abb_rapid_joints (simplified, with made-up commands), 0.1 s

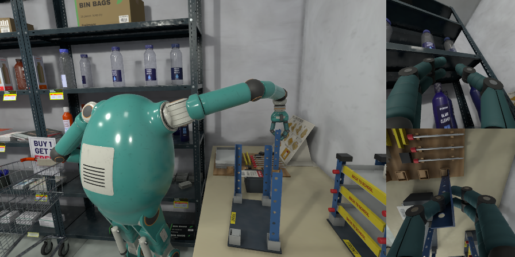R joints 103 78 -111 53 117 -79 60, 517 -568 226, 1 -4 -100, 34 -94 4, 0, tips 0 -6 144, 12 7 146, -12 7 146. L joints -14 47 -21 128 36 63 51, 287 250 322, 50 -26 83, -5 -96 -27, 15, tips 0 17 145, 12 -15 146, -12 -15 146. Torso joints 479. Base. Camera -711 -687 539, 86 46 -21, 46 -89 -3
T_ROB_R: MoveAbsJ [102.8,77.7,-111.0,52.8,117.5,-78.8,60.5], v10, fine, tool0;
T_ROB_R: g_MoveTo 0.0;
T_ROB_R: Set_thumb [0.0,-6.1,144.4];
T_ROB_R: Set_index [11.5,6.8,145.8];
T_ROB_R: Set_middle [-11.5,7.4,145.9];
T_ROB_L: MoveAbsJ [-14.3,47.4,-21.4,127.8,36.0,62.5,51.2], v10, fine, tool0;
T_ROB_L: g_MoveTo 15.2;
T_ROB_L: Set_thumb [0.0,16.8,145.2];
T_ROB_L: Set_index [11.5,-15.5,146.3];
T_ROB_L: Set_middle [-11.5,-15.5,146.3];
Set_torso [479.4];
Set_base [0.0,0.0,0.0];

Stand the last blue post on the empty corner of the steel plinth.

T_ROB_R: MoveAbsJ [103.9,77.9,-110.6,52.4,117.0,-80.4,60.4], v50, fine, tool0;
T_ROB_R: g_MoveTo 0.6;
T_ROB_R: Set_thumb [0.0,17.2,129.8];
T_ROB_R: Set_index [11.5,-12.3,135.7];
T_ROB_R: Set_middle [-11.5,-12.4,135.8];
T_ROB_L: MoveAbsJ [-14.4,47.4,-21.4,127.8,36.0,62.6,51.2], v10, fine, tool0;
T_ROB_L: g_MoveTo 15.4;
T_ROB_L: Set_thumb [0.0,16.7,145.2];
T_ROB_L: Set_index [11.5,-15.8,146.4];
T_ROB_L: Set_middle [-11.5,-15.8,146.4];
Set_base [-0.2,0.0,0.0];
